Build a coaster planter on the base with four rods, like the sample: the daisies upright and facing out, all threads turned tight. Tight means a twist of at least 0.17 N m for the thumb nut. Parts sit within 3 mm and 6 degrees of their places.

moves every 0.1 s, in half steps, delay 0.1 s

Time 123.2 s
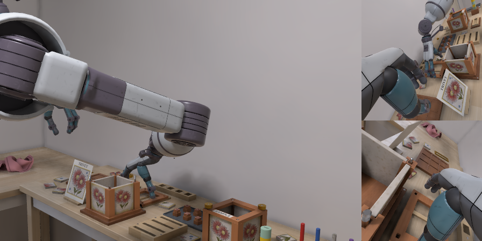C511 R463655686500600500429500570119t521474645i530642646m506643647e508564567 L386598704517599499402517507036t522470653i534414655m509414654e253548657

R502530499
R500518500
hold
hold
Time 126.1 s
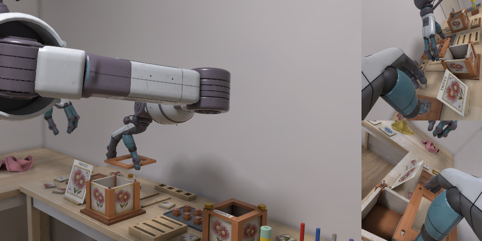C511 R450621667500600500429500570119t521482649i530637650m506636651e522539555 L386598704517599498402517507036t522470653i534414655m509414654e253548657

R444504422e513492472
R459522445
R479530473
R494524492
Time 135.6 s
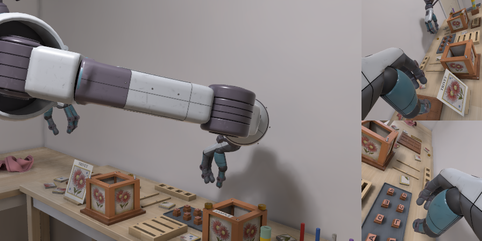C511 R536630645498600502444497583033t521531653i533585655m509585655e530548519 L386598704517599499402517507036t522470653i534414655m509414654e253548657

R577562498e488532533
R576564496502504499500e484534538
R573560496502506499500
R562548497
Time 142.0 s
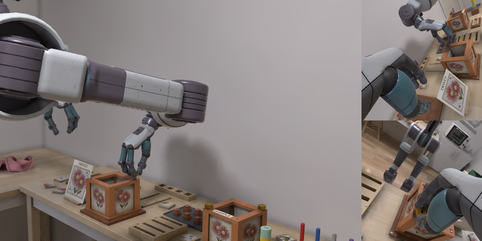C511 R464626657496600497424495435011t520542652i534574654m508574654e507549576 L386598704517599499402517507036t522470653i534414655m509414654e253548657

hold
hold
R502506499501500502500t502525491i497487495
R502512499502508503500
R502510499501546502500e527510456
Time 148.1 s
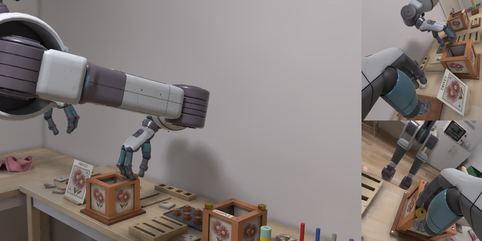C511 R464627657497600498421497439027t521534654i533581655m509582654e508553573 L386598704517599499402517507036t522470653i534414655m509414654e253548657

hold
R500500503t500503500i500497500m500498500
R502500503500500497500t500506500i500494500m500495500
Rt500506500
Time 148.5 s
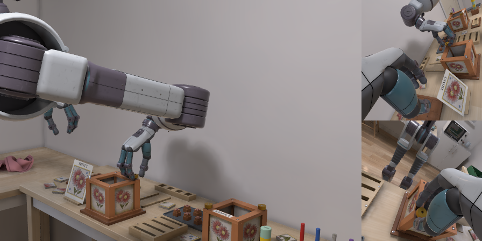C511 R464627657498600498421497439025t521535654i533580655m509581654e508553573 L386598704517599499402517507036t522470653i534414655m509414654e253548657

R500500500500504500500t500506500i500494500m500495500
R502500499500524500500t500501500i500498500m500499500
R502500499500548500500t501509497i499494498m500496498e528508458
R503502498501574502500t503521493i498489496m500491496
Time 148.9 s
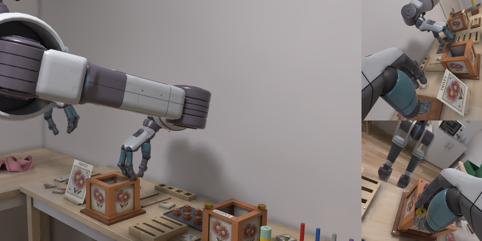C511 R464627657499600498414498449017t521540654i534576655m509578655e509553572 L386598704517599499402517507036t522470653i534414655m509414654e253548656

R503500498501594502500t504529489i498486495m499486494e551512406
R502500496503604500500i498486494
R500500497503604500500t503528489i497484494m499485494e548498393
R500498497502594503500
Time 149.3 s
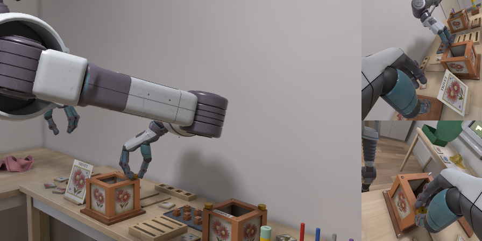C511 R464628656499600499401499514012t522544653i534574654m508577654e518555555 L386598704517599499402517507036t522470653i534414655m509414654e253548656

R499498498504584502500t503527489i497485495m500486494e536466429
R499500498504576502500t503526490
R500500500503564500500e522456463
R500500500501556502500t502524491i497486495m499488495e517452479
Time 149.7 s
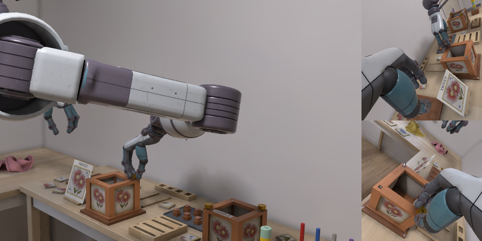C511 R464628656499600501426499567011t522543653i535574654m509577654e526549540 L386598704517599499402517507036t522470653i534414655m509414654e253548656

R500500500503554500500t502523491i497487495
R499500498503554500500t502522492i497488496
R499500498500554500500m500489496
R500500500500556500500
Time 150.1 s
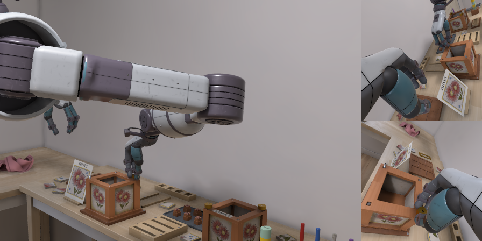C511 R463628655499600501458498591012t522543653i535574654m508576654e528542536 L386598704517599498402517507036t522470653i534414655m509414654e253548657

R498500501502556499500e494546489
R498500501502566499500t501521493
R498500501500578500500t501520493
R498500501500590500500i497488496e469570529
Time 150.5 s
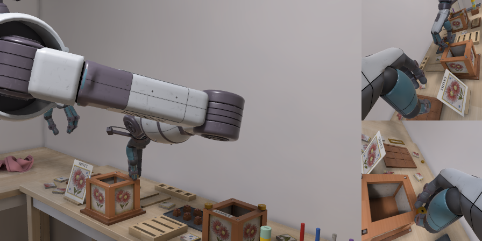C511 R463628655499600502503499600012t522543653i535574655m509577654e527552534 L386598704517599499402517507036t522470653i534414655m509414654e253548656

R498500504500598497500m499490496
R498500504500602497500e450564575
R498500504500604497500
R500500503498586497500e444548577
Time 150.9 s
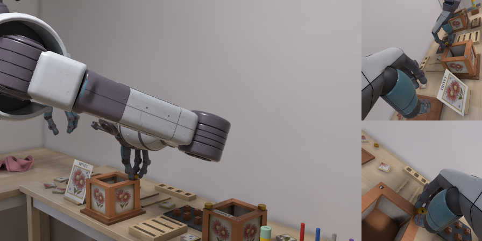C511 R463628656500600502568499573012t522542653i534574655m508576654e519567543 L386598704517599499402517507036t522470653i534414655m509414654e253548657

R501500502498546497500t501520493i498490496m500491496
R500500500
hold
Rt502521493
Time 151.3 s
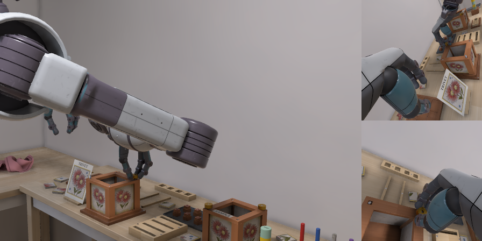C511 R462628656502600502587498550012t521542653i534574654m508576654e511574553 L386598704517599499402517507036t522470653i534414655m509414654e253548657

Rt501512497i498494498m500495498
R503500500t500501500i500499500m500499500
R504500502497496500500t500499500i500501500m500501500
R503500500497494500500
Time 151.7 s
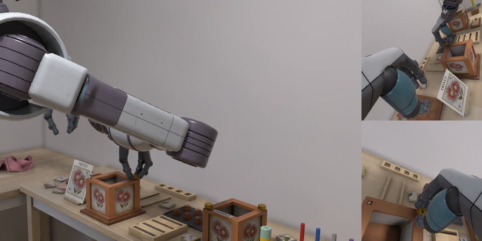C511 R463628656502600501587498550014t521540654i534574654m508576654e511574553 L386598704517599499402517507036t522470653i534414655m509414654e253548657

R502500499500490500500t500501499i500501500m500502500
R500502500500482500500t500501499i500502500
R500500500500460500500t499497499i500505500m500505500
R502500499498426501500t499495500i500507500e550450440
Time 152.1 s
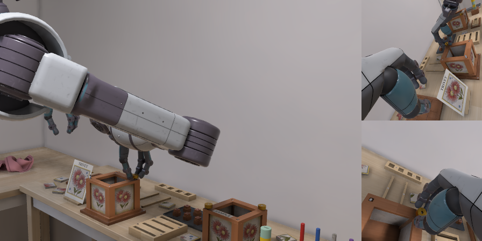C511 R463628657502600501581498559018t522539653i534576654m508578654e512572551 L386598704517599498402517507036t522470653i534414655m509414654e253548657

R502498496498400501500t500494500i499505500
R503498495500390503500t500497500e555426421
R502500496500396503500t500499500
R502498499501410504500t500501500m501500500
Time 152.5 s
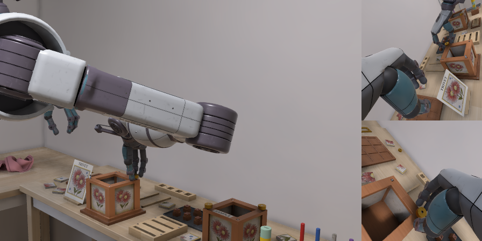C511 R463628656502600501524499597028t521533653i534581654m508582654e523561539 L386598704517599499402517507036t522470653i534414655m509414654e253548656

R500500500501420504500e524426486
R503498500501428504500
R504496502500438503500e511424517
R503498500500446503500e504430528
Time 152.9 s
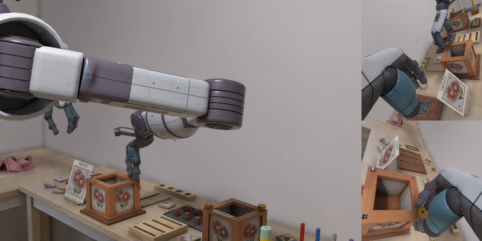C511 R463628656501600502468499595027t521534653i533581654m509582654e528545535 L386598704517599499402517507036t522470653i534414655m509414654e253548656

R504498502500450503500
R502498503500448503500
R501498504500446503500e492508522
R502498503500446503500
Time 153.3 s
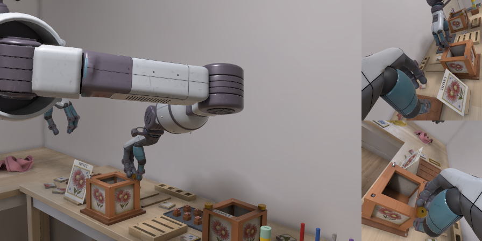C511 R463628656500600501439499579027t521534653i533582654m509582654e528536540 L386598704517599499402517507036t522470653i534414655m509414654e253548657

R502496503498446501500
R498502501498436501500e481542538
R500498503500422500500
R501498504500410500500e463524575
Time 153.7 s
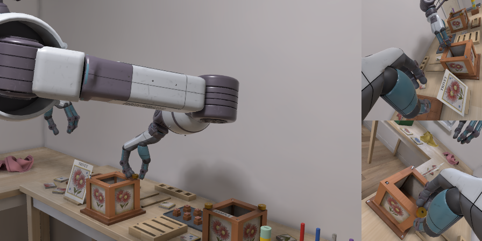C511 R464627656498600501408498540027t521534653i533582654m509582654e525543545 L386598704517599499402517507036t522470653i534414655m509414654e253548657

R499498506497400500500
R499498506497394500500e443498609
R498504504497392500500
R498502504498392497500e435482605
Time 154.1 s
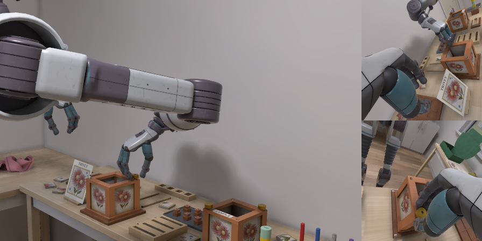C511 R464628656497600500405497468027t521534653i533582654m509582654e516547563 L386598704517599499402517507036t522470653i534414655m509414654e253548657

R498498504499392496500
R498498504499404496500e444472577
R498500501498444497500
R501500502
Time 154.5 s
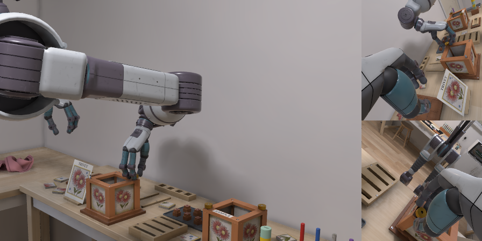C511 R463628657497600499450497413027t521534653i533582654m509582654e504544581 L386598704517599499402517507036t522470653i534414655m509414654e253548657

hold
R503500500
hold
hold
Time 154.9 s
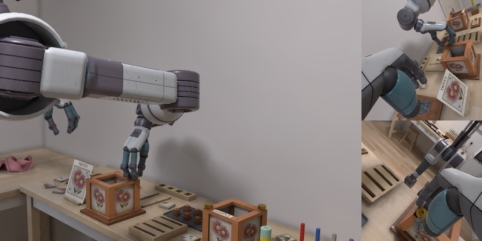C511 R464628657498600498452497412027t521534653i533582654m509582654e502543583 L386598704517599499402517507036t522470653i534414655m509414654e253548657

R498500501499498498500t500503500i500497500m500496500
R501498502t500507500i500493500m500495500
R502498503t500509500i500496500
Rt500504500i500495500m500495500
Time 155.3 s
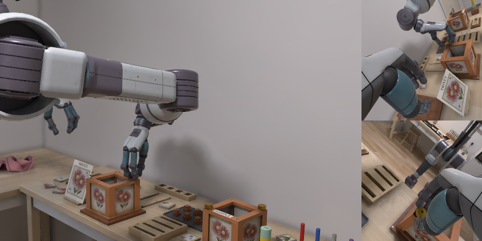C511 R464627657499600497453497412019t521538653i534578655m509579654e502543584 L386598704517599499402517507036t522470653i534414655m509414654e253548657

R500502500500516500500t500500499i500499500m500498500
R502502499502540499500t501513496i499492498m499492497
R503502498503568500500t503526490i498486495m499487493e539514449
R503500498501592502500t504534486i497483493m498483491
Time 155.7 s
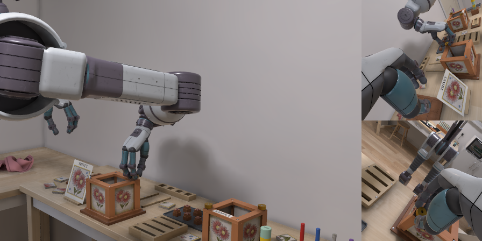C511 R464628657500600498437498423016t521541653i534576655m509578655e503544582 L386598704517599498402517507036t522470653i534414655m509414654e253548657

R503500498501606502500t504532487e562516408
R502500496501610502500t504532487i497483494m499483493e567510394
R500498497504610502500e565502388
R500500497504610502500
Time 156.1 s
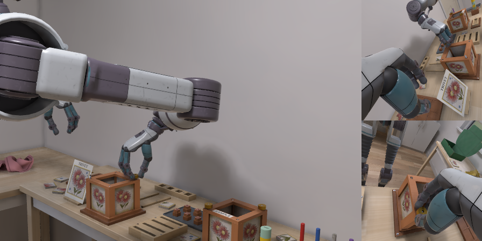C511 R464628656499600498401499488012t522543652i534574654m508577654e515547564 L386598704517599499402517507036t522470653i534414655m509414654e253548656

R499500498502598503500i496485494e545482406
R499500498502582503500t503530488
R500500500504572502500t503529488i497486495e526458449
R500500500503564500500e519438470
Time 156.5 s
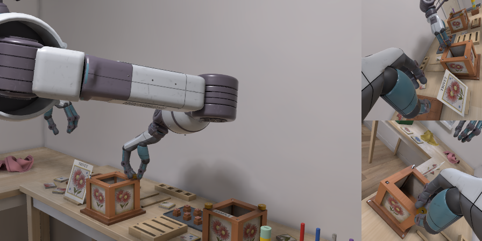C511 R464628656499600500415499553012t522543652i534574654m509577654e525543546 L386598704517599499402517507036t522470653i534414655m509414654e253548656

R500500500503554500500t502528489i497486495m499485493e513428490
R500500500501546502500
R500500500501544502500t501527489i496487495e505474491
R500500500500546500500i497487495e506524475
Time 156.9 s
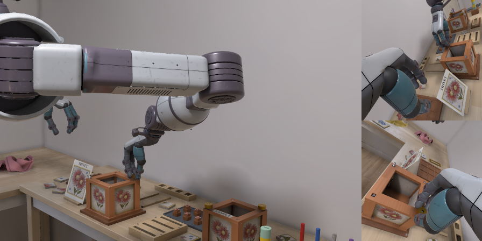C511 R464628656499600501442498581012t523543652i534574654m508576654e528530543 L386598704517599498402517507036t522470653i534414655m509414654e253548657

R497500500500550500500t501527490m500486494e503578459
R500500500502554499500
R500500500502558499500
R498502501502566499500
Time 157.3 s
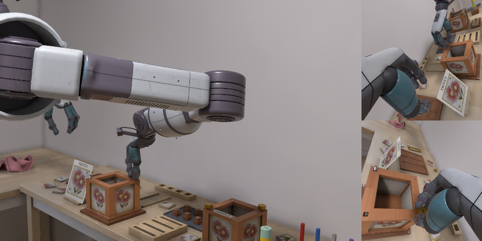C511 R463628655499600501470499595012t523543652i534574654m509577654e528540537 L386598704517599499402517507036t522470653i534414655m509414654e253548657

R498500501502576499500
R498500501502586499500t500526490
R500502503502598499500e461574551
R498502504500604497500
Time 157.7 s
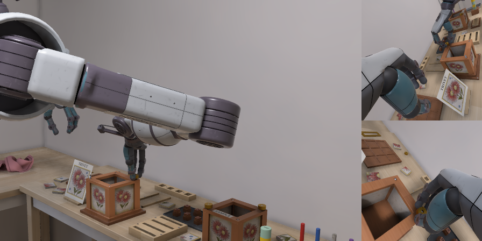C511 R463628656500600502533499594012t523543652i534574654m509577654e524557536 L386598704517599499402517507036t522470653i534414655m509414654e253548657

R498500504498606497500e444556590
R500500503498592497500t500525490e448534589
R500500503499554496500
hold
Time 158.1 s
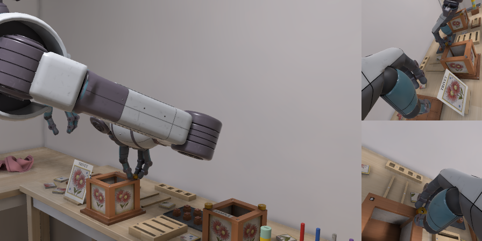C511 R462628656501600502586498551012t522542652i534574654m509577654e514569552 L386598704517599498402517507036t522470653i534414655m509414654e253548657

R502500499
Rt500527490
Rt500518494i498492497m500491496
R503500500497498500500t500504499i500498499m500498499
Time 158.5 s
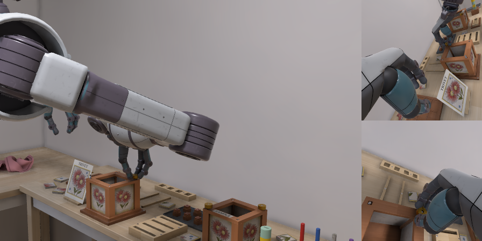C511 R462628656502600502587497549013t522542652i534574654m509577654e512570555 L386598704517599499402517507036t522470653i534414655m509414654e253548656

R503500500497496500500t500499500i500501500m500501500
R503500500
R503500500500492500500t500500499i500501500m500501500
R502502499500482500500i500501500m500501500
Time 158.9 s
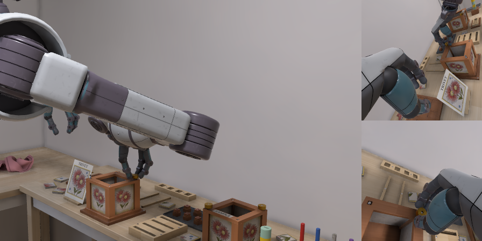C511 R463628657502600501587498550017t522539653i534575654m509578654e513569555 L386598704517599499402517507036t522470653i534414655m509414654e253548656

R502502499498466501500t500498499i500504500m500504500e525472473
R503500498498432501500t499497500i500504500
R502498496498404501500e555436424
R502500493498390501500
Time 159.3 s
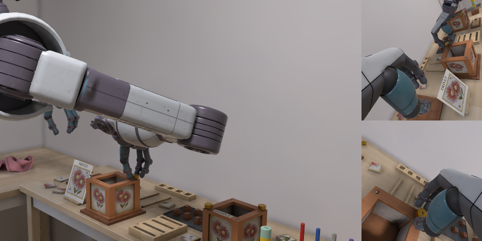C511 R463628657502600501563498577023t522536652i534579654m509581654e518564549 L386598704517599498402517507036t522470653i534414655m509414654e253548656

R502498496500392503500i500501500e545424437
R500500497500406503500i499502500
R503498500501420504500e522422483
R500500500501428504500t500499501
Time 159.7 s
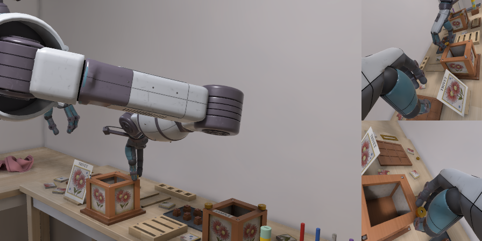C511 R463628656502600501496499600025t521535653i534580654m509582654e527549537 L386598704517599499402517507036t522470653i534414655m509414654e253548656

R504496502500440503500i500501501
R503500500500448503500e501420530
R503498500500452503500
R504498502500454503500
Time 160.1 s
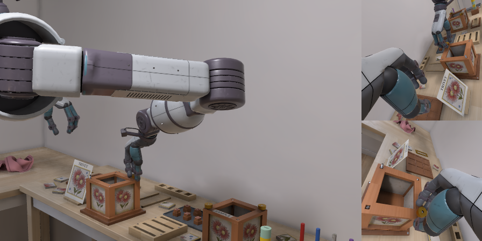C511 R463628656500600502455498589027t521534654i534582655m509582654e528533540 L386598704517599499402517507036t522470653i534414655m509414654e253548657

R502500503498454501500e497532505
R502498503500452500500
R502500499500450503500
R501496502500448503500
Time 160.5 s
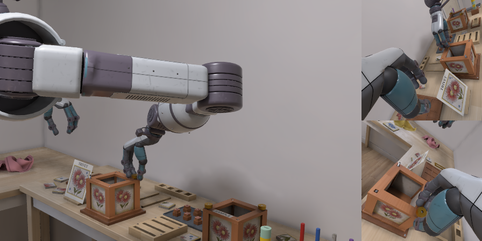C511 R464628656499600501427499569027t521534654i534582655m509582654e527536542 L386598704517599498402517507036t522470653i534414655m509414654e253548657

R500500503498436501500
R498500504499422498500e472538558
R498500504499410498500
R501500504497400500500e451510597
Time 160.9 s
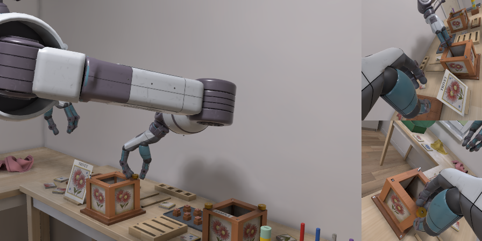C511 R464627656498600501403498524027t521534654i534582655m509582654e523546548 L386598704517599499402517507036t522470653i534414655m509414654e253548657

R501500504497394500500
R499500506499392498500e435488612
R497504502498390497500
R498502504498390494500e436474599
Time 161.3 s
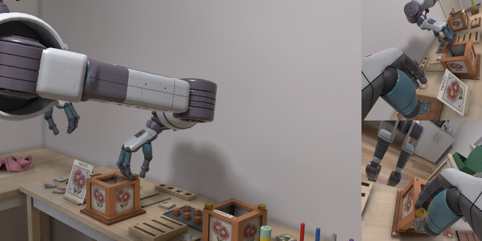C511 R464628656496600500409497458027t521534654i534582655m509582654e513548568 L386598704517599499402517507036t522470653i534414655m509414654e253548657

R498502504496412495500
R501498502496454495500
hold
R504500499
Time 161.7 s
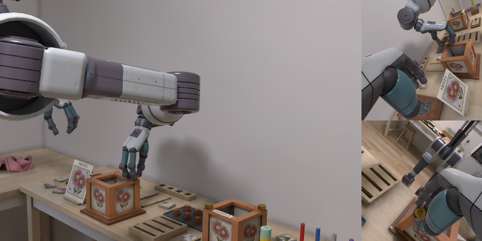C511 R463628657498600498450497414027t521534654i534582655m509582654e503544582 L386598704517599498402517507036t522470653i534414655m509414654e253548657

hold
R501500502t500504500i500496500m500497500
R502500503t500506500i500494500m500495500
R504502502t500506500i500494500m500495500
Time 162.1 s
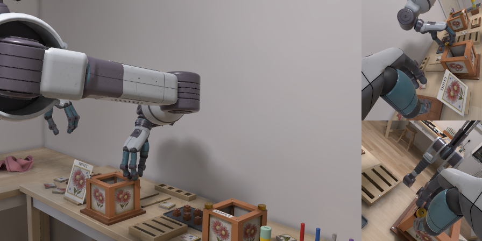C511 R464628657499600498449497414024t521536654i534580655m509580655e503544583 L386598704517599499402517507036t522470653i534414655m509414654e253548656

Rt500506500i500494500m500499500
R503500500502510499500t500503499i500498499m500498499
R503500500502532499500t501514495i499493497m500492497e515502480
R503500500500558500500t503524490i498488495m499486494
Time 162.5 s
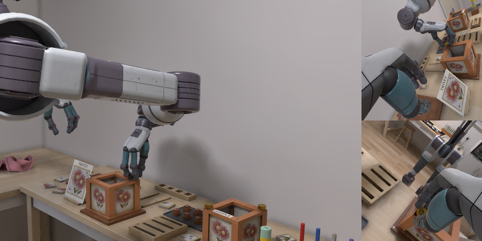C511 R464628657499600498445498417016t521541654i534576655m509580655e503544583 L386598704517599499402517507036t522470653i534414655m509414654e253548656

R503500498501584502500t504529489i497486495m499483493e548514434
R502500496501602502500t504530488i497484494m499481492
R502498496501610502500t504530488m499482492e565512395
R500498497504610502500
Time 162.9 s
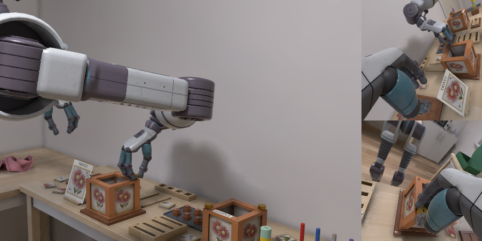C511 R464628656499600498406499466012t521544652i534574654m509579654e512547570 L386598704517599498402517507036t522470653i534414655m509414654e253548656

R500500497504610502500t504529488e557492389
R500498497502602503500
R500498500502588503500t504526489i497486495m500485494e537470425
R500500500503578500500
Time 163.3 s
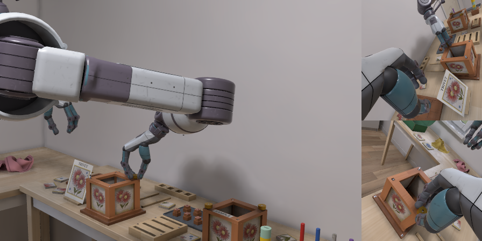C511 R464628656499600499408499540011t521544652i534574654m508577654e523545549 L386598704517599499402517507036t522470653i534414655m509414654e253548656

R500498500503568500500t504525490m500486494e521430471
R501498502503556500500
R501500502503546500500t504524491e506436498
R501500502503540500500t503523491i497487495m500487494e502434509
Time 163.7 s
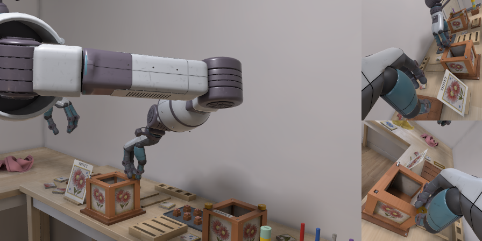C511 R464628656499600500436499577011t522544652i535574654m508577654e527533543 L386598704517599499402517507036t522470653i534414655m509414654e253548656

R503500500503540500500
R500500500500542500500
R500500500500544500500
R500498500502546499500e506554475
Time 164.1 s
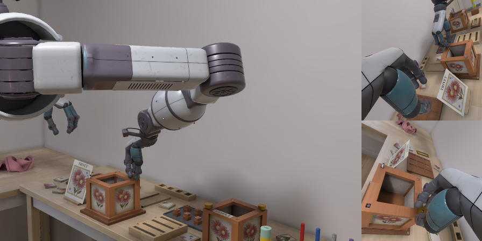C511 R463628655499600501461499592011t522544652i535574654m508577654e528525543 L386598704517599498402517507036t522470653i534414655m509414654e253548657

R501498502502546499500
R501500502502556499500
R501500502502574499500e488578497
R500498503502588499500
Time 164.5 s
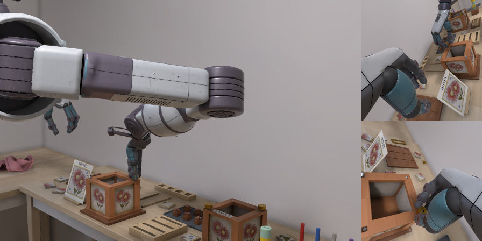C511 R463628655500600501500499600011t522544652i535574654m508577654e528538539 L386598704517599499402517507036t522470653i534414655m509414654e253548656

R500500503502598499500e469572548
R501500504502604499500
R501498504500608497500t503525490i496486495e447562588
R501498504498598497500
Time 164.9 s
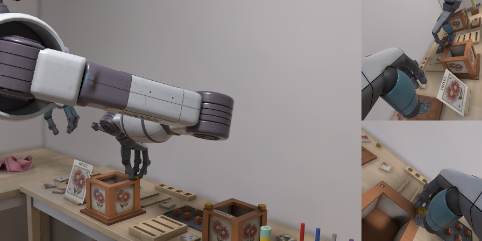C511 R463628656500600502566499575011t522543652i535574654m508576654e522554547 L386598704517599499402517507036t522470653i534414655m509414654e253548656

R501498502498560497500
hold
hold
hold
